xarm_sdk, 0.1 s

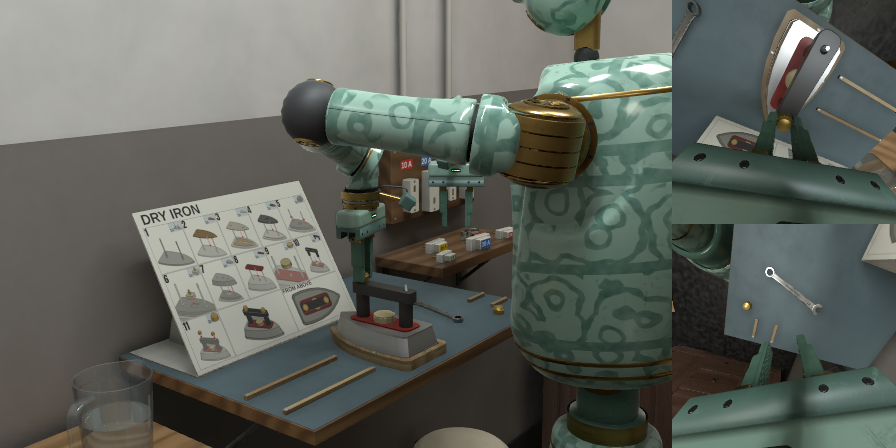R 364 -250 182, 0 1 -100, 94 33 0, 35. L 428 40 136, -1 1 -100, -5 100 1, 20. Base. Camera -249 1285 525, 49 -84 -21, -87 -50 -3
right.set_servo_cartesian([364.1, -250.4, 182.1, 180.0, -0.7, 109.1])
right.set_gripper_position(273)
left.set_servo_cartesian([427.5, 40.4, 136.1, 179.6, -0.4, -176.9])
left.set_gripper_position(158)
base.move(0.0, 0.0, 0.0)

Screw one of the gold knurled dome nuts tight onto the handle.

right.set_servo_cartesian([364.2, -250.4, 182.1, 180.0, -0.7, 109.1])
left.set_servo_cartesian([427.9, 40.4, 135.6, 180.1, -0.3, -207.4])
left.set_gripper_position(121)
base.move(-0.1, 0.1, 0.0)
